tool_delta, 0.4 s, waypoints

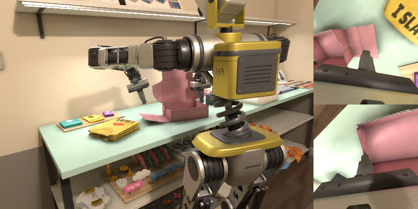R 257 300 1245, 9 100 3, -96 10 -27, 0. L -82 267 1149, 30 95 3, -94 29 17, 0. Base. Camera 387, -1 24 97, 100 4 0

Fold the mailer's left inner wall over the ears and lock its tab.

R500501514500500500500 L516531505508494467501 B500500500
